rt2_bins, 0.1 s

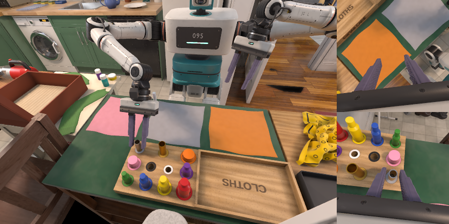R 625 -160 69, 58 0 -82, 1 -100 0, 36. L 332 181 178, 28 -19 -94, -56 -83 0, 62. Base. Camera 913 46 553, -69 -19 -70, -22 97 -5

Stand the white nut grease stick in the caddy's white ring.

0 127 128 130 128 128 128 183 128 124 127 127 127 126 137 128 128 128
